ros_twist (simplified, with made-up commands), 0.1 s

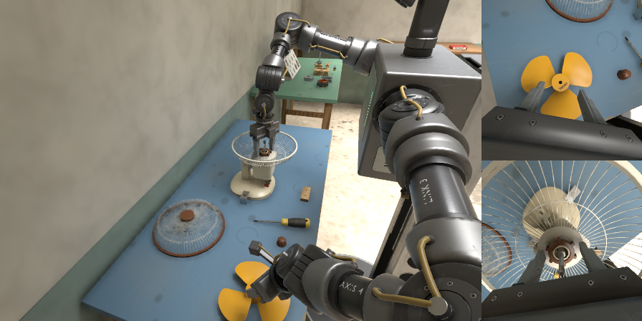R 457 -65 187, 0 0 -100, -56 -83 0, 66. L 318 422 91, 46 -24 -86, -47 -88 0, 64. Base. Camera 206 800 728, 32 -78 -55, -93 -36 -3

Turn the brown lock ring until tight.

right_twist: {linear: {x: 0.001, y: -0.006, z: 0.001}, angular: {x: -0.01, y: -0.02, z: 2.01}}
right_gripper: {position: 0.066}
left_twist: {linear: {x: 0.000, y: 0.000, z: 0.000}, angular: {x: 0.00, y: 0.00, z: 0.00}}
left_gripper: {position: 0.064}
cmd_vel: {linear: {x: 0.000, y: 0.000}, angular: {z: 0.00}}
